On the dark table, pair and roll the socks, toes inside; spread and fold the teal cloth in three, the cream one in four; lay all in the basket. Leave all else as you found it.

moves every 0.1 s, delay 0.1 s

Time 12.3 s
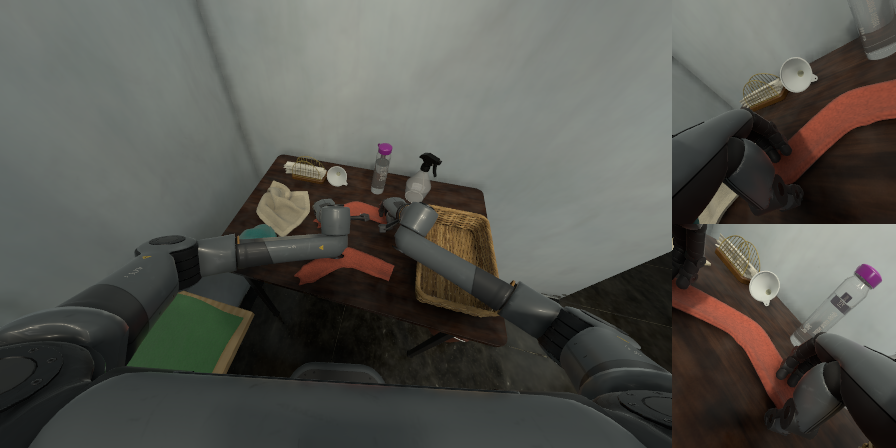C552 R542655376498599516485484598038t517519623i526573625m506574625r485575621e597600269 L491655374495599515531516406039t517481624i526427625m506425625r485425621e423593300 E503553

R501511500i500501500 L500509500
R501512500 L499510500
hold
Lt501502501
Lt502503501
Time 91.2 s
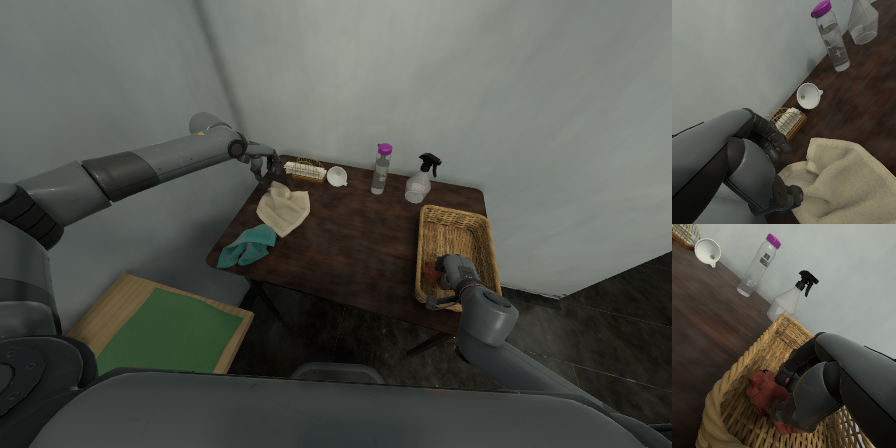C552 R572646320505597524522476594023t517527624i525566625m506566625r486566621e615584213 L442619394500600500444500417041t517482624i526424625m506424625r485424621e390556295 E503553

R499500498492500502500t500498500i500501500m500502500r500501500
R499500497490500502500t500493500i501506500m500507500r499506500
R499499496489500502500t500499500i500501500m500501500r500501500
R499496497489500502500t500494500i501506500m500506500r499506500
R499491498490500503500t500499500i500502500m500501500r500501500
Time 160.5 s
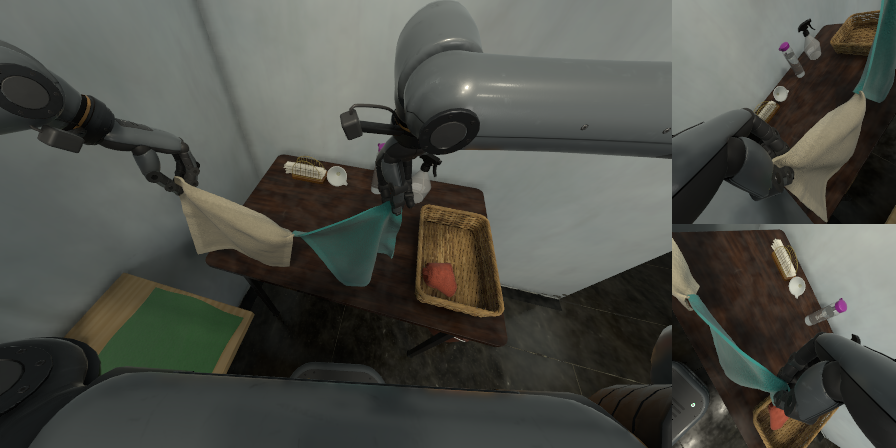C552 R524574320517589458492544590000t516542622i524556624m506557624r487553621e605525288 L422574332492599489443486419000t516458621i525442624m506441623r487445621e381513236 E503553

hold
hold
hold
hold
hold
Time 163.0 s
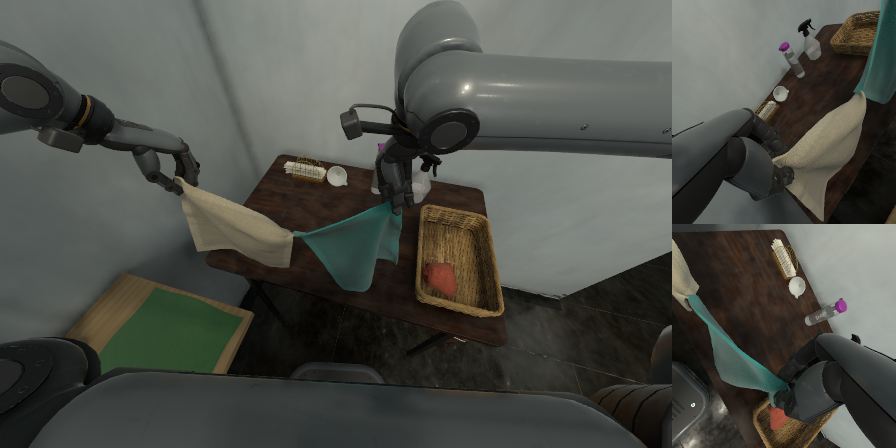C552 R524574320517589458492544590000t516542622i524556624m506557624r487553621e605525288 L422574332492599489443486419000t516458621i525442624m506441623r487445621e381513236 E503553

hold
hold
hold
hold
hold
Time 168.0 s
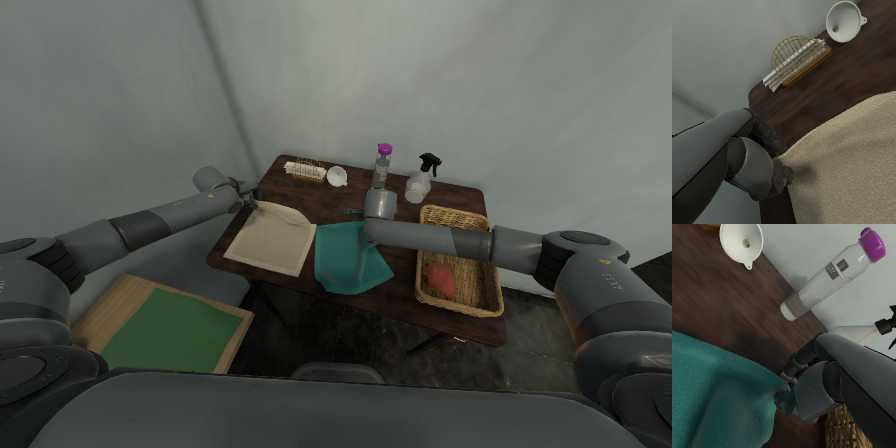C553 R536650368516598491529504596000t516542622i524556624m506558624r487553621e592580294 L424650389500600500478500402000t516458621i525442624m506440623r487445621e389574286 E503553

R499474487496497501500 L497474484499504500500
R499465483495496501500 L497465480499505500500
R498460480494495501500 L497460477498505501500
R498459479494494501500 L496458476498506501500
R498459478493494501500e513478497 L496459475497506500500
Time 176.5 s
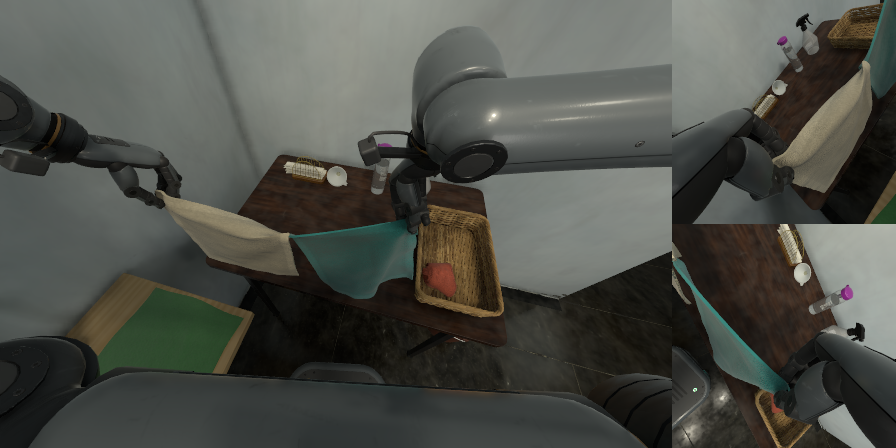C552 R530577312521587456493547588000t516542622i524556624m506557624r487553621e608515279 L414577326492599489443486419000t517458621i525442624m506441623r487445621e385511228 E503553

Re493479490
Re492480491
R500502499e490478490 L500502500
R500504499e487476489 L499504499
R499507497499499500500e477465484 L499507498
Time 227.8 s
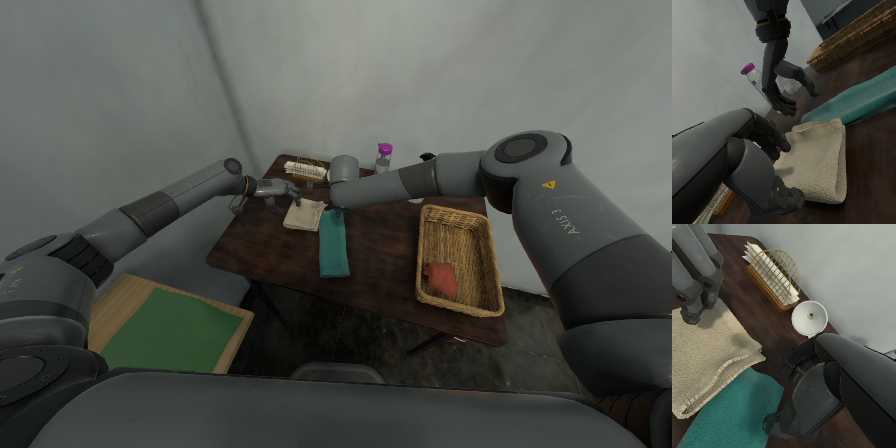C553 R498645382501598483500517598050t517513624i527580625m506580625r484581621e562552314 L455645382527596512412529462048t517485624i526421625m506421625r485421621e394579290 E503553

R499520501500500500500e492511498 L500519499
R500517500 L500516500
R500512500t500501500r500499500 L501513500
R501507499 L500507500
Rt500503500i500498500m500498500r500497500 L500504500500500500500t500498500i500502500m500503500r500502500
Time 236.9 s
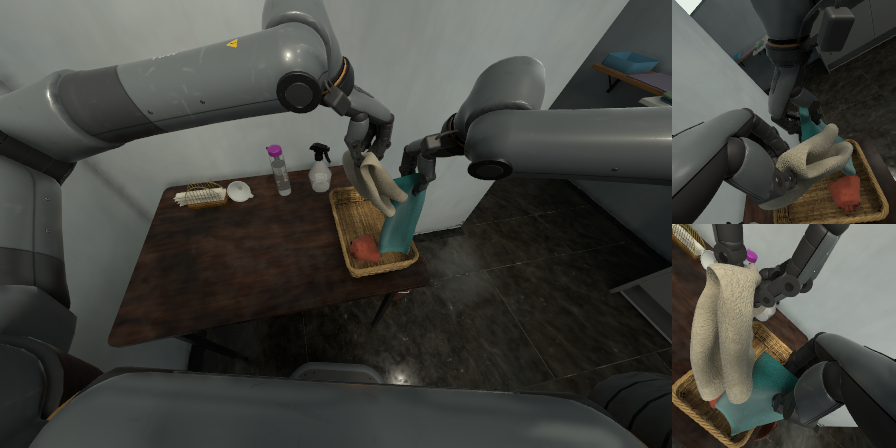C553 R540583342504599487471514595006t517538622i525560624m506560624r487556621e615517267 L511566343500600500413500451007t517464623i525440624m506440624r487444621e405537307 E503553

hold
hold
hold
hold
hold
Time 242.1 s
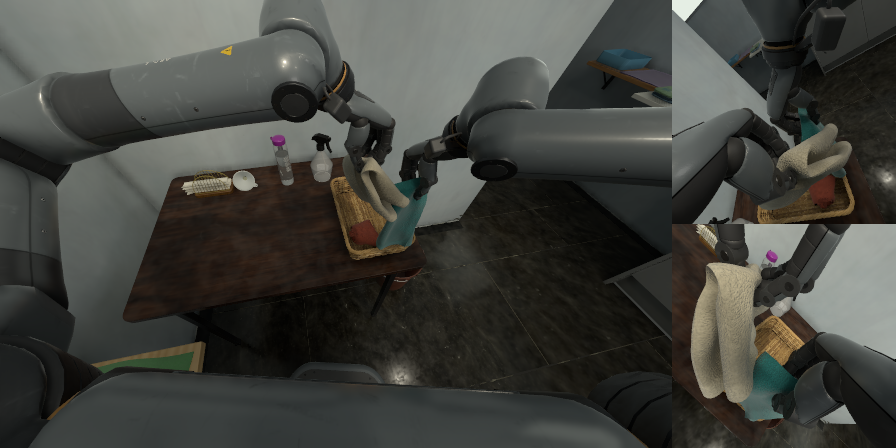C553 R540584337507598483463519591006t517537622i525560624m506560624r487556621e616517265 L512566337500600500413500450007t517464623i525440624m506440624r487444621e403537306 E503553

R499510476494488497500 L500510470
R499512483496491498500 L499512480
R497514492497495499500e496492502 L499514490
R498515496498497500500e489477502 L499514495
R499513497499497500500e485471501 L499514496
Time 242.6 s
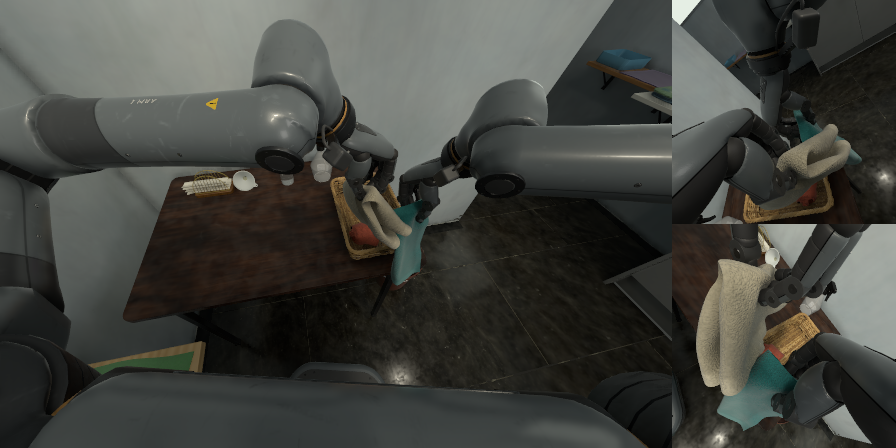C552 R539589328514596477450527583006t518537622i525560624m506560624r487556621e615516265 L512572327500600500413500451007t517464623i525440624m506440624r487444621e401538305 E503553

R499517499e487480506 L499518499
R500527507500499500500e493500516 L499526506
R501533519501499501500e495511524 L500532519
R501532532502500501500 L502532533
R502528539503502502500 L502528541
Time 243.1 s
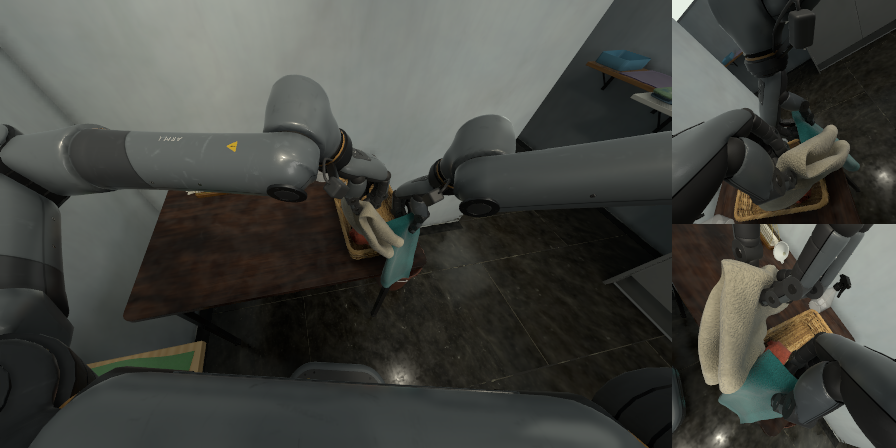C552 R539601331514596477447527581006t518537622i525560624m506560624r487556621e610511272 L511584330500600500413500451007t517464623i525440624m506440624r487444621e400545305 E503553

R502525542503502502500 L501525544
R502523543504504502500 L501523544e511509507
R501524542504507502500 L501523544e513507508
R500524539504509502500 L500523542
R499523536505512502500e488518523 L498523540500500499500
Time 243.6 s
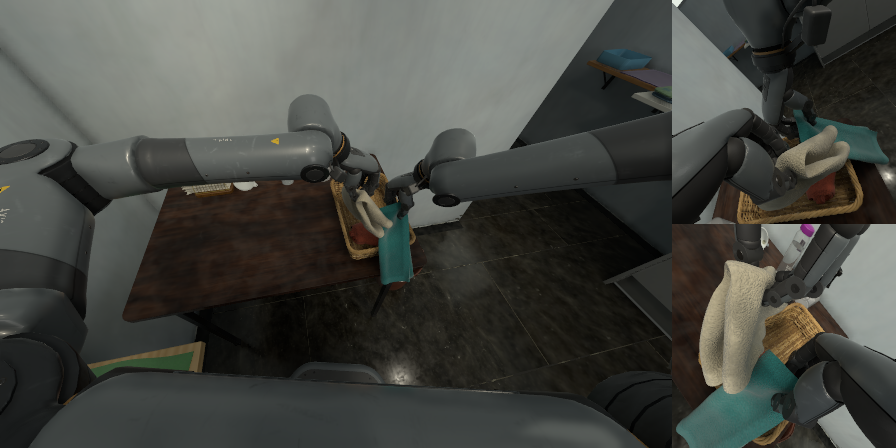C552 R539616353510598481452521585006t518537622i525560624m506560624r487556621e602517287 L511598353499600499413499451007t517464623i525440624m506440624r487444621e406551309 E503553

R499520531505513502500e490517519 L497521535
R498517524504511501500 L497517528
R499511517503508501500 L498511519
R500504508 L499504509
hold
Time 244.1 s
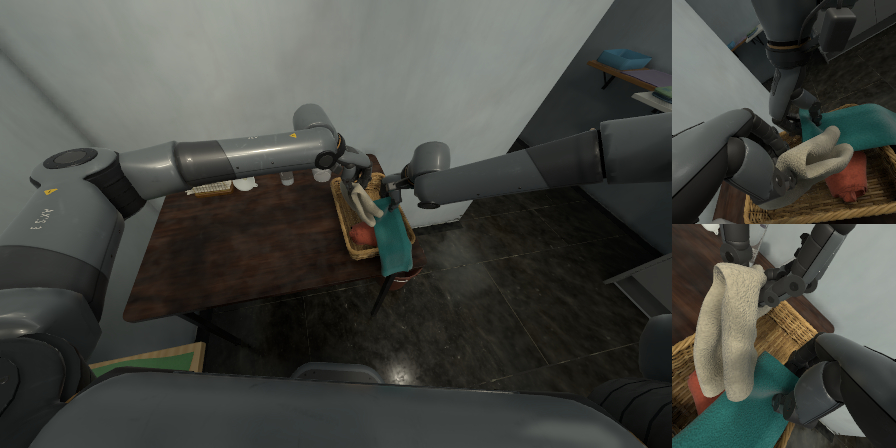C553 R538627369504599486470515594006t517538622i525560624m506560624r487556621e596527297 L510610371500600499413500451007t517464623i525440624m506440624r487444621e413556312 E503553

hold
hold
hold
hold
R500500501 L500500500
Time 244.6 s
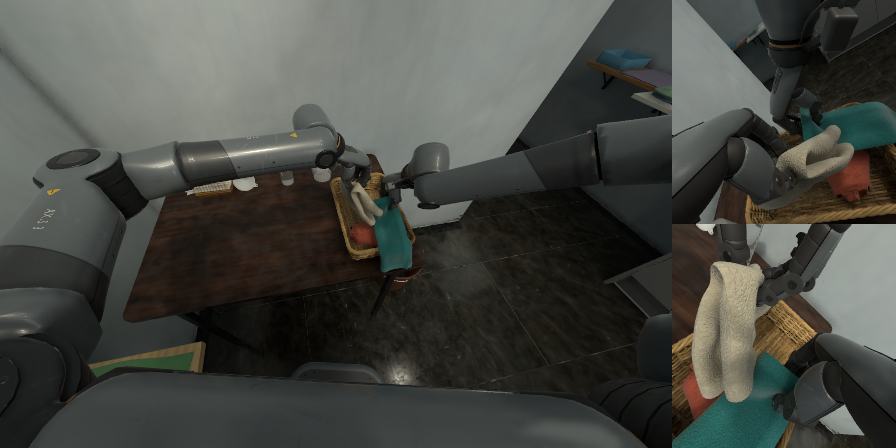C552 R538627369504599486470514594006t517538622i525560624m506560624r487556621e597527297 L510610371500600500413500451007t517464623i525440624m506440624r487444621e413556312 E503553

hold
hold
hold
hold
hold
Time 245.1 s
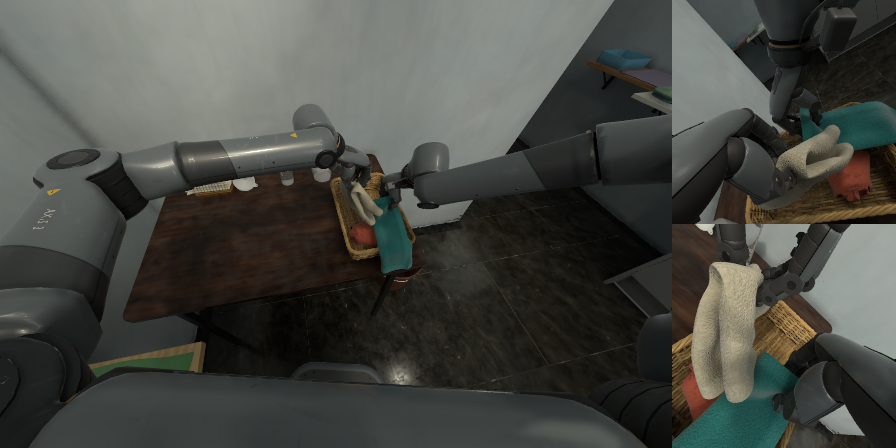C552 R538627369504599486470514594006t517538622i525560624m506560624r487556621e597527297 L510610371500600500413500451007t517464623i525440624m506440624r487444621e413556312 E503553

R498503505500501500500 L499503505
R497507511 L497507511
R495514521500503500500 L495514521
R494519529501505499500 L494520529
R493524534501505499500 L493524535
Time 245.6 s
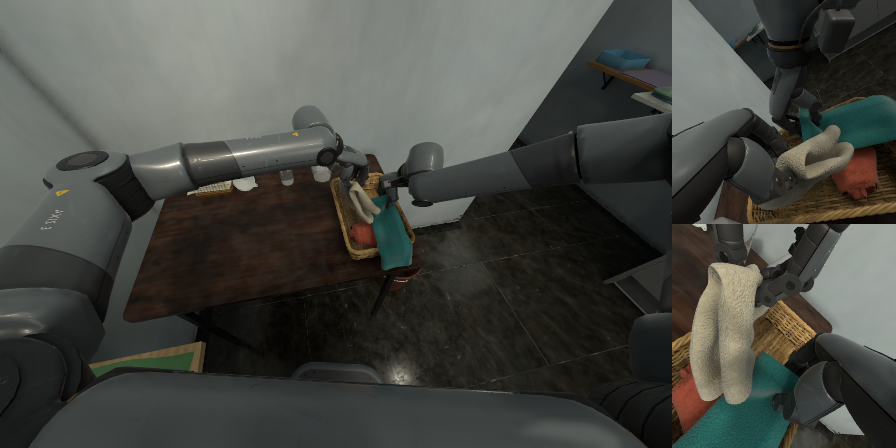C552 R537630375503599486472514595006t517538622i525560624m506560624r487556621e593530301 L508613376500600500413500451007t517464623i525440624m506440624r487444621e415558313 E503553

R492525537501505500500e469525521 L492525537
R491524536502505501500e467525519 L492524535
R491522533503506500500e471528514 L492523532
R492520529503506500500 L493521529
R493519525503505500500 L493519526
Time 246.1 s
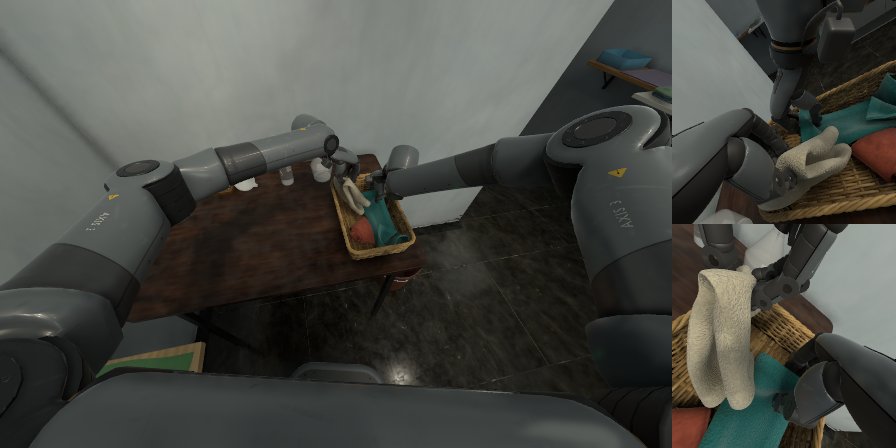C553 R532644395502599488483513598006t516538622i525560624m506561624r487556621e574547312 L504627397500600499413499451007t517464623i525440624m506440624r487444621e432565316 E503553

R495516521503504500500 L494515521
R496512516503503500500 L495513516
R497506509 L497507509
R499502503
hold
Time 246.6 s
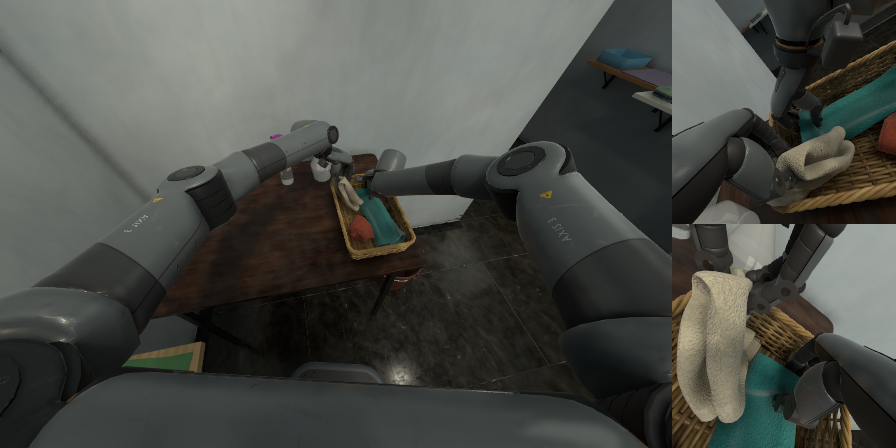C553 R529651403501600491488509599006t516538622i525560624m506561624r487556621e567555313 L501634405500600500413499451007t517464623i525440624m506440624r487444621e443567317 E503553

hold
hold
hold
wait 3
R500500500501500501500
R500500501502500501500
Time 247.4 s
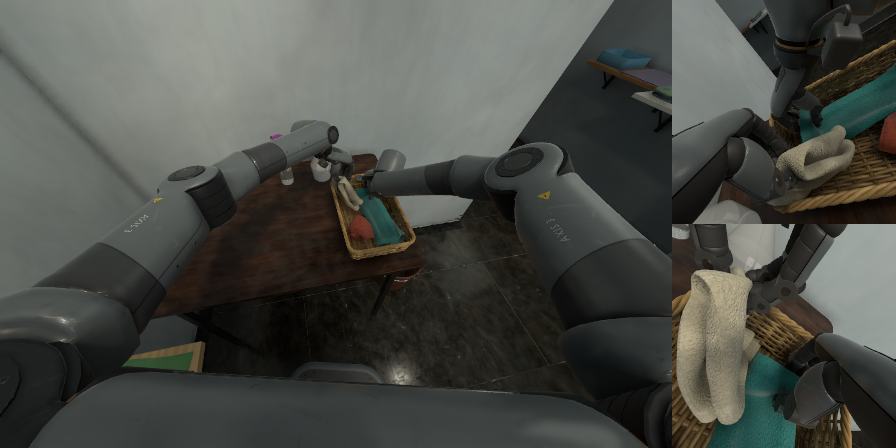C552 R529650404501600491488509599006t516538622i525560624m506561624r487556621e567555313 L501633405499600500413499451007t517464623i525440624m506440624r487444621e442567317 E503553

R500500501503500500500
R500499500504500500500
R500499500506500501500t502504499i500496499m500498499r500501500e507498499
R500499501507500501500t501497501i500501500m500501500r499506500
R500500501507500501500t501492502i500504501m500504501r499509500
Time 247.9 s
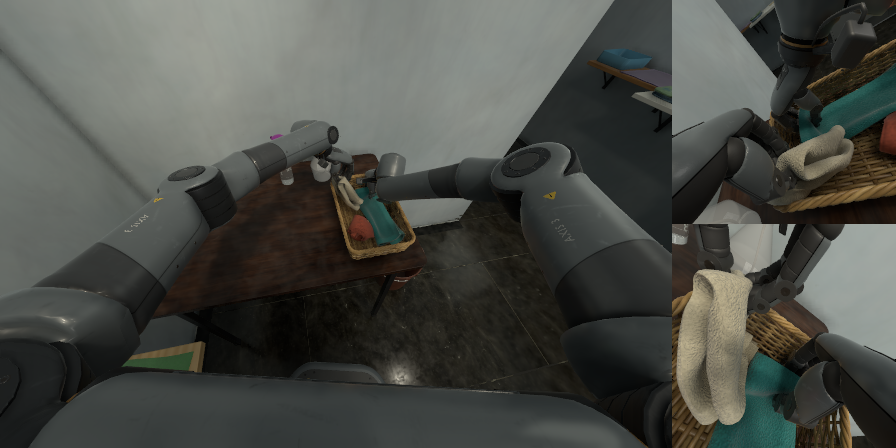C552 R530650404500600499488501599007t516537622i525560624m506561624r487557621e570555312 L501634405499600500413499451007t517464623i525440624m506440624r487444621e443567317 E503553

R499500500507500501500t500492502i500504501
R499499500507500501500t500489501i501508501m500506500r499507500
R499499501506500501500t500494500i500503500m500501500r500501500
R500496501506500501500t500490500i501505500m500505500r500505500
R500491500505500501500t500495500i500501500m500501500r500502500e510499496
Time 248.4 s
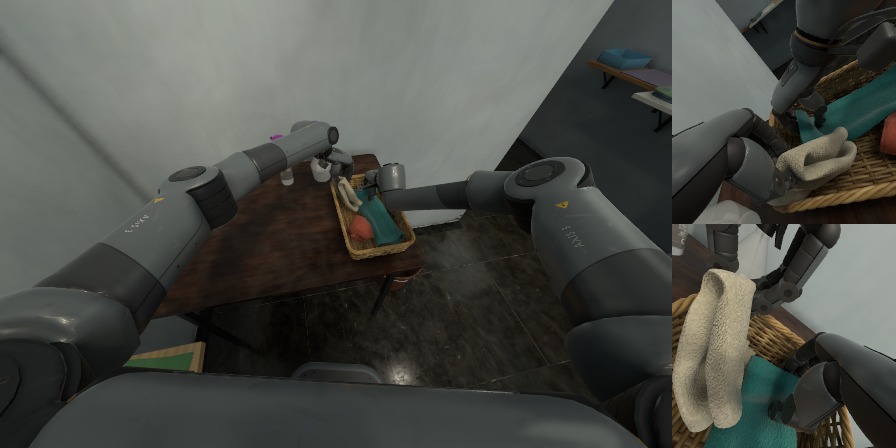C552 R529650405499599512489488599025t517526624i525567625m506566625r486566621e577560310 L501634405499600500413499451007t517464623i525440624m506440624r487444621e443567317 E503553

R500483499504500501500t500496500i500504500m500505500r500506500e510490498
R501475499t500501500i500502500m500502500r500502500
R505472496500498500500t500499500i500504500m500504500r500504500 L501498500500499499500
R511472493499496500500t500500499i500502500m500502500r500502500 L502497500500497499500
R520476489498494500500t500497500i500503500m500504500r500503500 L504494500500494500500
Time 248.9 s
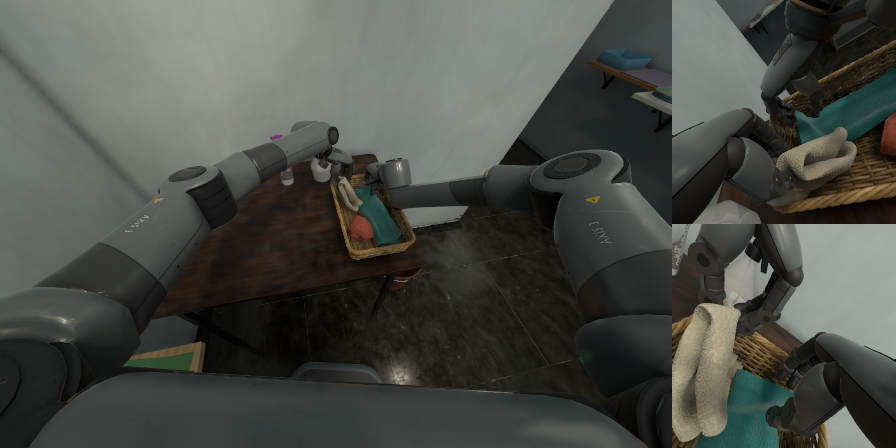C553 R530640405498599517487483598034t517521624i526571625m506571625r485571621e582553308 L501634405500600500413500450007t517464623i525440624m506440624r487444621e443567317 E503553

R529480486497491500500t500499500i500501500m500502500r500501500 L507491501500490501500
R537484482496488499500t500496501i500504500m500503500r500503500 L510487502500486501500
R542486480496486499500t500498500i500502500r500502500 L513485501500483500500e493489502
R543488479495485499500t500496500i500504500m500504500r500504500 L512485501500481500500e495489502
R543488479495485499500t500499500i500501500m500501500r500502500 L511486501500480500500e498490502
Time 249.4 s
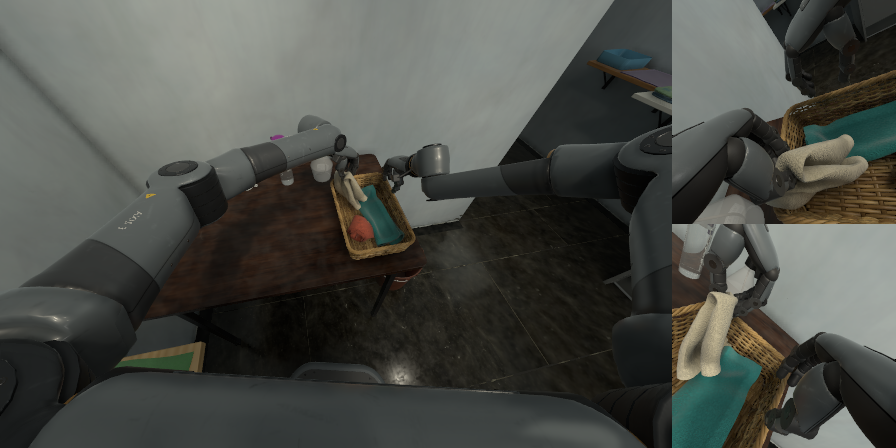C553 R547629396497599511469488594042t516518624i526576625m506576625r485575621e595539301 L506628406500600500426500433007t517464622i525440624m506440624r487444621e439564317 E503553

R541488481496486499500t500497500i500503500m500503500r500504500 L509490500500481500500
R539488483496488498500t500498500m500501500r500502500e497472493 L506493500500481500500
R535489484497489498500t500496500i500504500m500504500r500503500e506486490 L505496499501482499500m500503499
R532492485497489498500t501500500i500500499m500500499r500499500e512497488 L504497498501483499500
R529493486496490498500t500497500i500503500m500503500r500503500e512501489 L503498497501483500500
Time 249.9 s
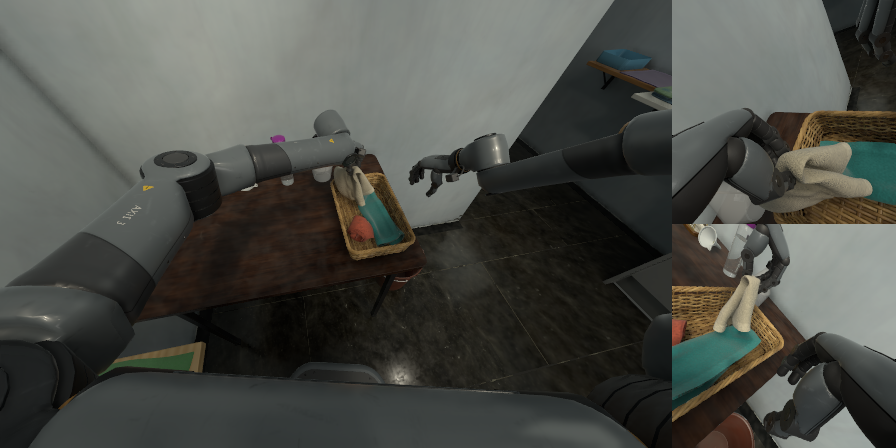C552 R570622385498600504444495583050t516514624i527580625m506580625r484580621e599523293 L511623406501600501457501410007t516464622i525440624m506440624r487444621e439561318 E503553

R526493487497491498500t500499500i500501500m500501500r500501500e511501490 L503498497501482500500
R520495490498493499500t500497500i500503500m500503500r500503500e508500492 L503499497501481500500
R514497493498496499500e504500496 L503499497501481500500
R508498496499498499500i500501500 L504499497501481500500
L503499497501481500500
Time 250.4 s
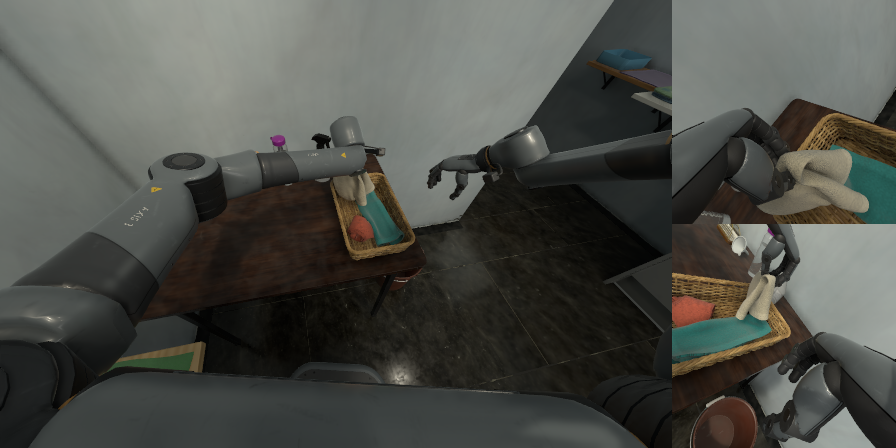C552 R581620380500600500434500575055t517511624i527582625m506582625r484582621e603524290 L512622405500600503487503401007t515464622i525440624m506440624r487444621e442562318 E503553

R500499500 L504498497501482500500
L503498497501482500500
L503498497501481501500
L503499497500481501500
L504499497500483501500
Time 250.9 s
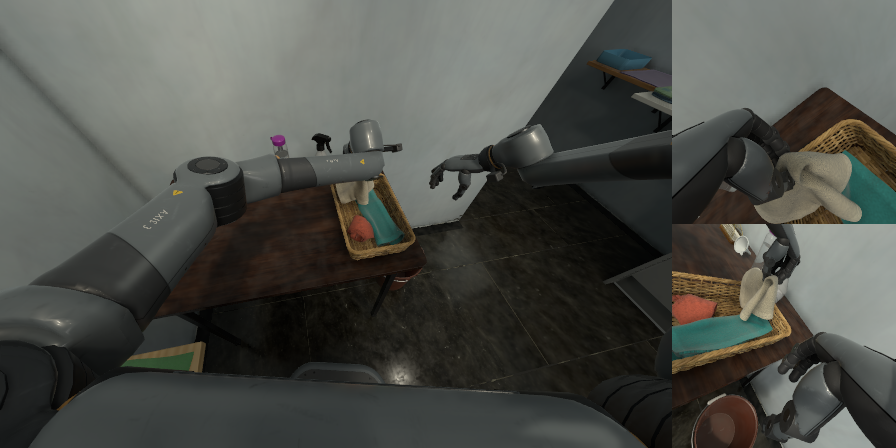C552 R581619379500600500434500575055t517511624i527582625m506583625r484583621e603524289 L514621403499600506526506404007t515464622i525440624m506440624r487444621e453564317 E503553

L503499497501486501500
L501499498501491500500
L500500499
hold
hold
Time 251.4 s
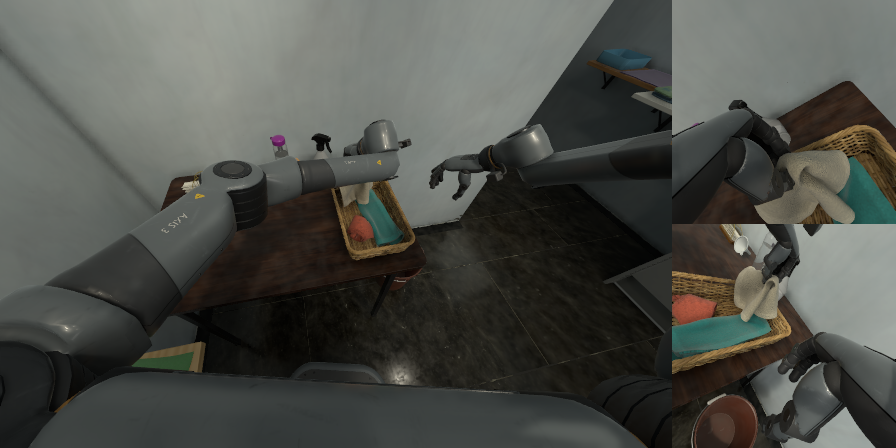C552 R581619379500600500434500575055t517511624i527582625m506583625r484583621e603524289 L515621402498600506543507410007t515464622i525440624m506440624r487444621e458564316 E503553

hold
hold
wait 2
Le500494502
Le501486504
Le502480504
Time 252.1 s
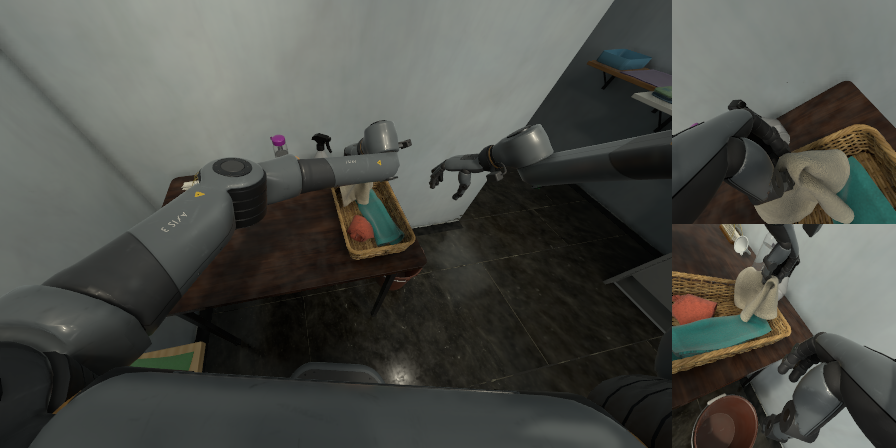C553 R581619379500600500434500575055t517511624i527582625m506583625r484583621e603523289 L515621402498600507543507410007t515464622i525440624m506440624r487444621e458563316 E503553

L500500499e503477504
Le505477503
L499500499499500501500e508478501
Le510479500
L500499502500498500500e509487497
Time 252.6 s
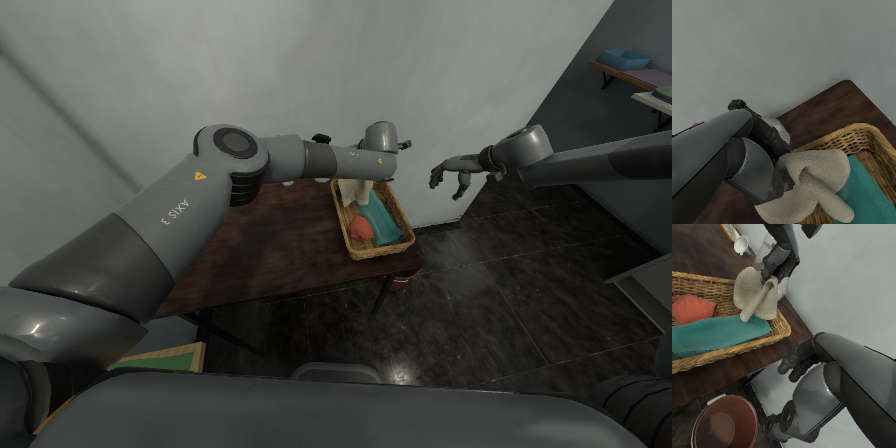C552 R581619379500600500434500575055t517511624i527582625m506583625r484583621e603523289 L515621402497600506543507410007t515464622i525440624m506440624r487444621e461551318 E503553

L500497505501497500500e509497497
L499495510501495500500e514505496
L499494515501492500500
L500495515502492500500
L499500510502493500500
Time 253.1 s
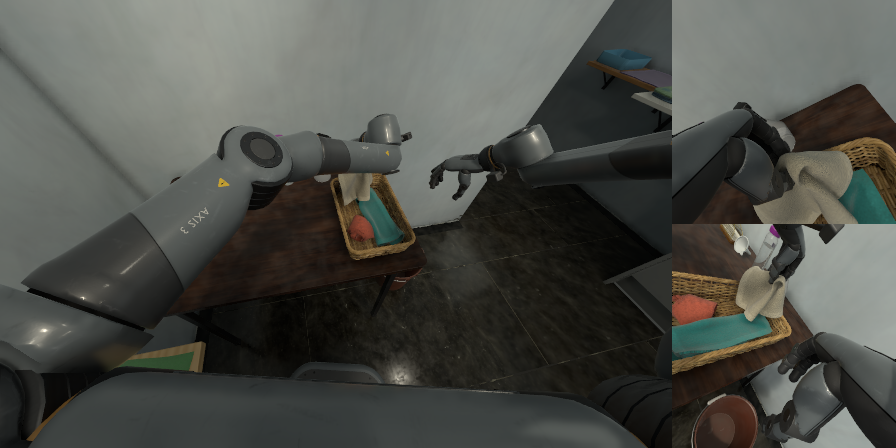C553 R581619379500600500434500575055t517511624i527582625m506583625r484583621e603523289 L515618408497600508552509415007t514464622i525440624m506440624r487444621e472553314 E503553

L492509506501493501500e531522483
L497504503502494501500e535523475
L506499498505494500500e520510486
L509504491505494500500e502493502
L505509484504494502500e487477510
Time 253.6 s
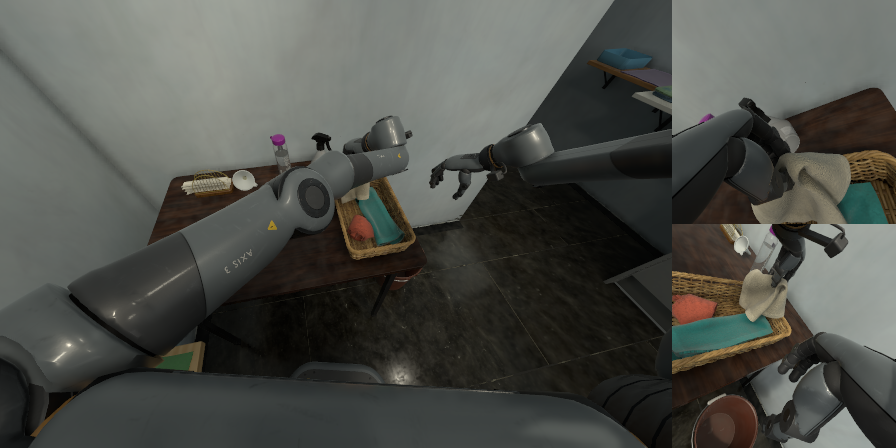C552 R581619379500600500434500575055t517511624i527582625m506583625r484583621e603523289 L515620409496599512561512422007t514464622i525440624m506439624r487444621e483560307 E503553

L505510477503496502500e482474514
L507509471503497502500e483481512
L510511465504497503500e490491507
L511516463504498504500
L510522466504499504500e501508499
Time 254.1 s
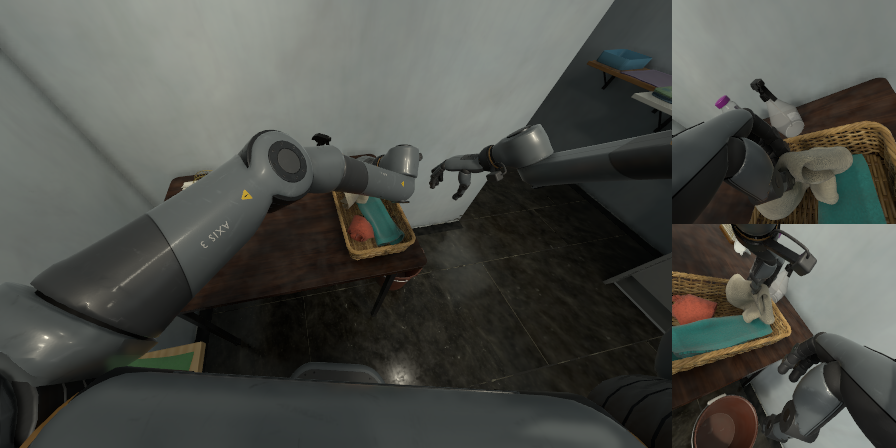C552 R581619379500600500434500575055t517511624i527582625m506583625r484583621e603523289 L520627394490598519565521427007t514464622i525440624m506439624r487444621e476550312 E503553

L509526472504499503500e502520497
L507527478503499503500e503530495
L506524483503500503500e502530493
L504519488502500502500e501524493
L502513493501500501500e501517495
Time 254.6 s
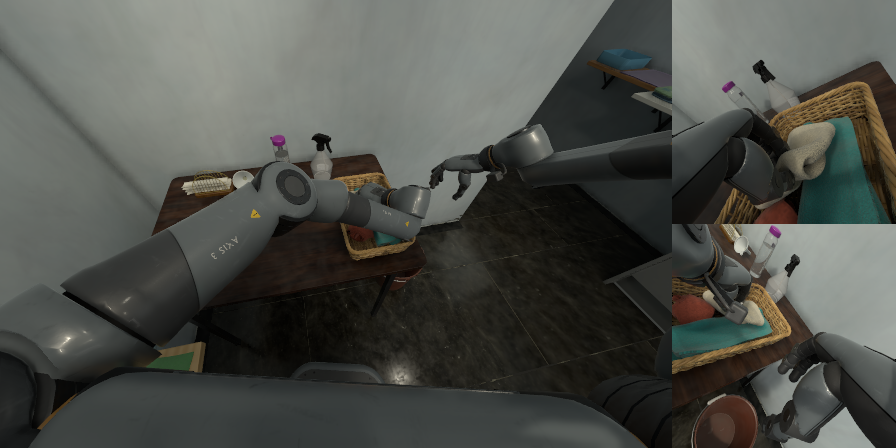C553 R581619379500600500434500575055t517511624i527582625m506583625r484583621e603524289 L524641382484595525564530429007t514464622i525440624m506439624r487444621e477561310 E503553

L501506497
hold
hold
hold
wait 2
L499498501501500499500
